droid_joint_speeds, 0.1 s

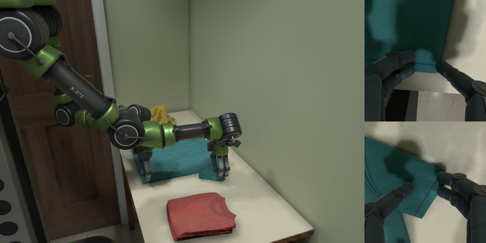R joints 5 32 58 40 -94 86, 657 -203 25, 0 0 -100, 0 -100 0, 32, tips 0 -25 145, 12 24 146, -12 24 146. L joints -42 5 98 29 -75 132, 387 -127 26, 0 0 -100, 1 -100 0, 28, tips 0 23 145, 12 -22 146, -12 -22 146. Torso joints 638. Base. Camera 235 -1054 649, 28 87 -40, 95 -32 -2

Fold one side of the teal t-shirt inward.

[0.02, 0.00, -0.05, 0.00, 0.03, -0.04, 0.74, 0.000, 0.000, 0.000, 0.000, 0.000, 0.000, 0.000, 0.000, 0.000, 0.00, 0.00, -0.06, 0.01, 0.06, -0.03, 0.78, 0.000, 0.000, 0.000, 0.000, 0.000, 0.000, 0.000, 0.000, 0.000, 0.000, 0.000, 0.000, 0.00]
